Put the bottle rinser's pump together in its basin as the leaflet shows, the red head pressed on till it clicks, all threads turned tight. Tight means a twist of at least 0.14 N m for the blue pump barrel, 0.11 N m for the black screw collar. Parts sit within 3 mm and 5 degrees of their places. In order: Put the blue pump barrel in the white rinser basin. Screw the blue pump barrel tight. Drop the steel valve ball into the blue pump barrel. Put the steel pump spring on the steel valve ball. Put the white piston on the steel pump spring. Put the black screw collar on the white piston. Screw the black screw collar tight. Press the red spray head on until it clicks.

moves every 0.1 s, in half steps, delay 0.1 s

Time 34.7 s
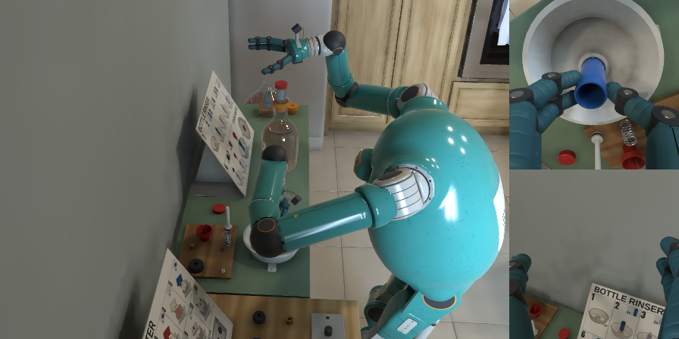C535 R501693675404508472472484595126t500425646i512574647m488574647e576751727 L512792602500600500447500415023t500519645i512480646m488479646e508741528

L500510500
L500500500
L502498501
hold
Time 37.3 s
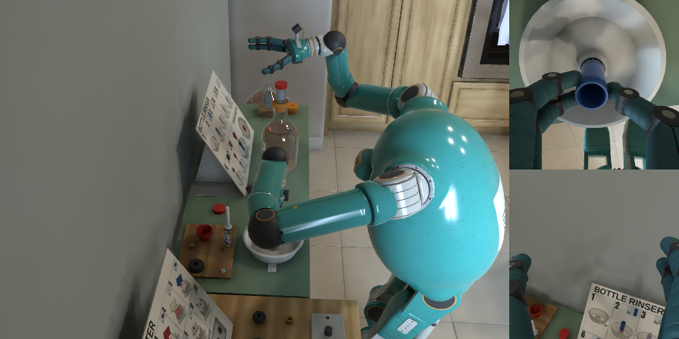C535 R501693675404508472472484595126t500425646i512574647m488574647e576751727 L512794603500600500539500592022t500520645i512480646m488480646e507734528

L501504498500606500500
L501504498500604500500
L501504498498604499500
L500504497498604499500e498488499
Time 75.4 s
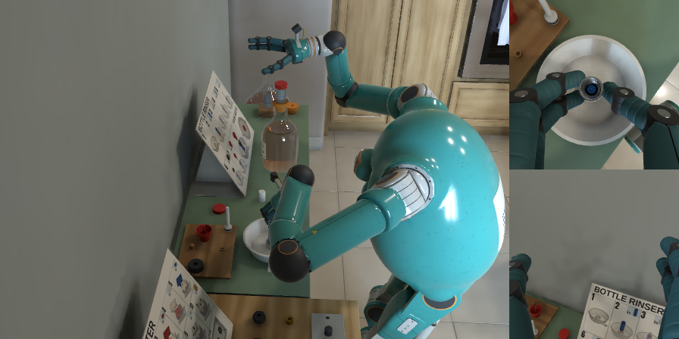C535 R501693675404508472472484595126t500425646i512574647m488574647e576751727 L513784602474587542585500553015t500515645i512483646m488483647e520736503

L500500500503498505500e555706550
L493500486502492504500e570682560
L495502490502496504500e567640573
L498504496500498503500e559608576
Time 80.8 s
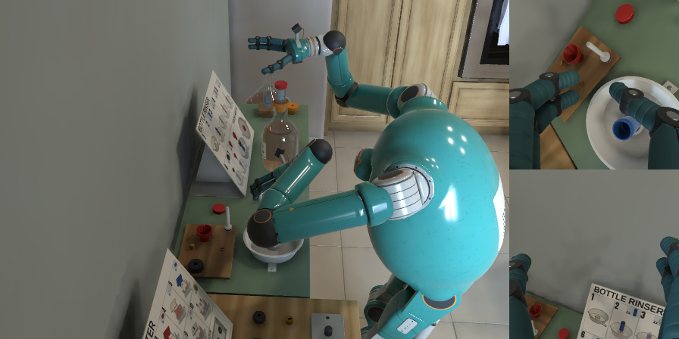C535 R501693675404508473472484595126t500425646i512574647m488574647e576751727 L502773613430570513562551560030t500524646i512477646m488477647e506743539

L466530531550446534500e491448579
L469544524558448531500e496456575
L469550518563452530500e502468578
L468552510562462529500e508486567
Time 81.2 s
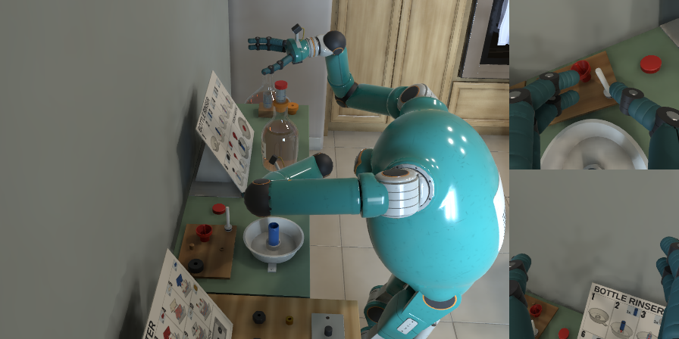C535 R501693675404508473472484595126t500425646i512574647m488574647e576751727 L494780620411546502519532593030t500524646i512477646m488477647e504733557

L469558502552472526500e508512549
L473548501534482516500e508516533
L479538500516492506500e506504524
L487520500506496502500e504494514
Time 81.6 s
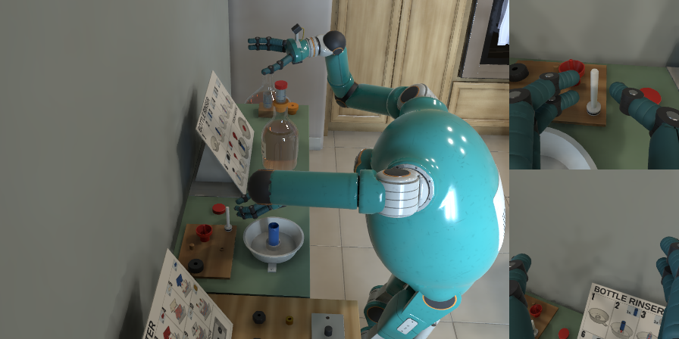C535 R501693675404508473472484595126t500425646i512574647m488574647e576751727 L487791620405531497497501600030t500524646i512477646m488477647e506733569

L496510499e500498506
hold
hold
hold
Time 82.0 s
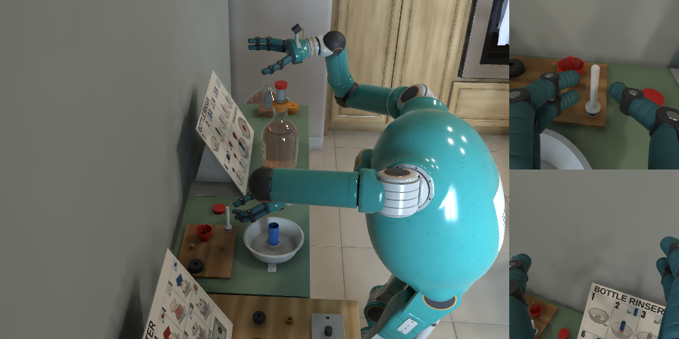C535 R501693675404508472472484595126t500425646i512574647m488574647e576751727 L486793620405531496496500600030t500524646i512477646m488477647e506733571

hold
L496504502t500496500i500503501m500503500e502494504
L490508502t500496499i500501500m500502500e501490508
L480508502t500497500i500502500m500503500e501482511
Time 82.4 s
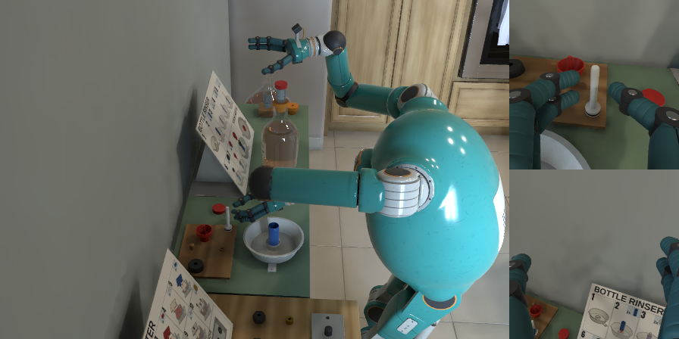C535 R501693675404508472472484595126t500425646i512574647m488574647e576751727 L485793621405531497496500600027t500523646i512478647m488478647e506732571

L473510501t500497499i500502499e501478511
L476508500t500494498i500504499m500504499e502478510
L482508500t500499500i500501500m500501500e502486507
Lt500502501e500492503
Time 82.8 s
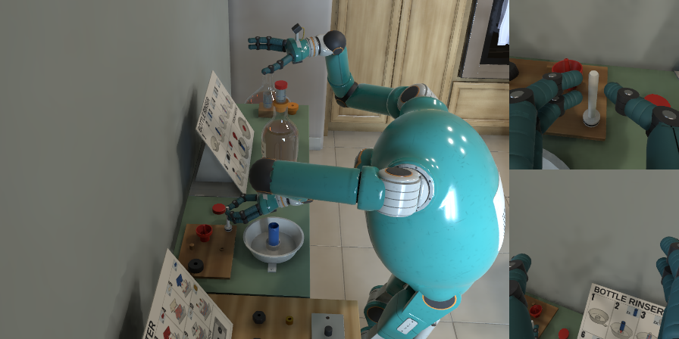C535 R501693675404508473472484595126t500425646i512574647m488574647e576751727 L480795621405531497496500600019t500518644i512481646m488481646e507728574

hold
L500500500
hold
Lt500495500i500503500m500504500
Li500504500
Lt500495500m500505500
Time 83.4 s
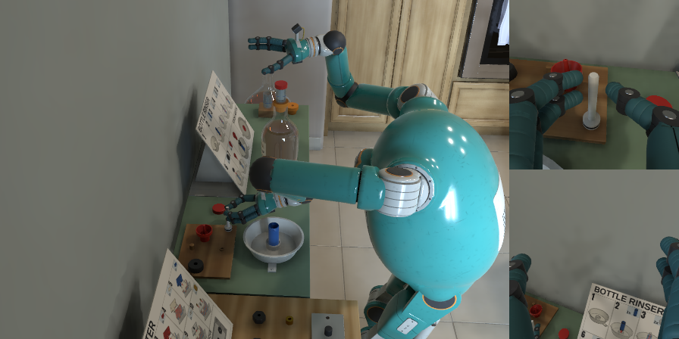C535 R501693675404508472472484595126t500425646i512574647m488574647e576751727 L479796621405531496496500600022t500520646i512481646m488481646e507727574

Lt500495500i500504500m500505500
Lt500495500i500504500m500505500
Lt500495500i500504500m500505500
Lt500495500i500504500m500505500
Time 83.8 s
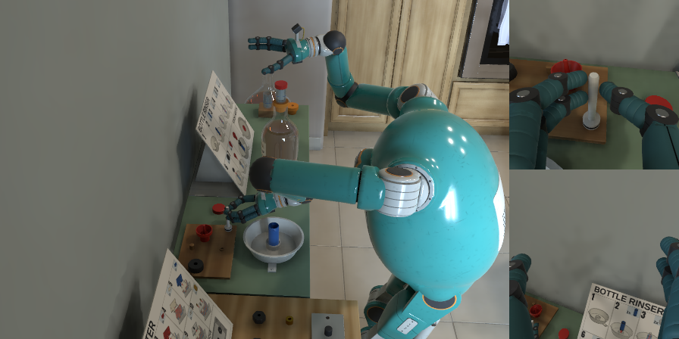C535 R501693675404508472472484595126t500425646i512574647m488574647e576751727 L479796621405531496496500600010t500513646i512486646m488487647e507727574

Lt500500499i500504501m500500499
Lt500497499i500501500m500502499
Lt500494497i500503498m500504498
L500498500t500492497m500505498
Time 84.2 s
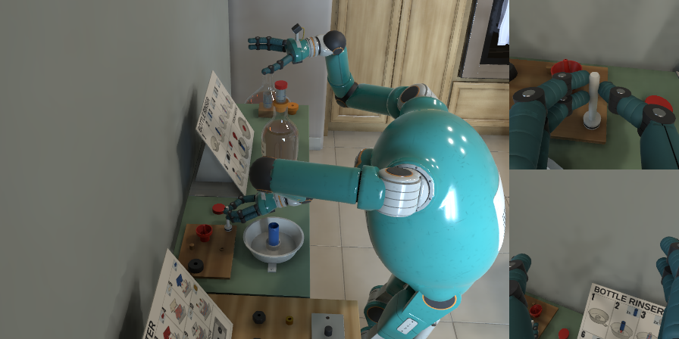C535 R501693675404508472472484595126t500425646i512574647m488574647e576751727 L479796621405531496496500600007t500512646i512488647m488488647e507727574

L500488500e500484503
L500474500t500494498i500504499e500466506
L501450498t500495498e505438510
L504430495e509410511
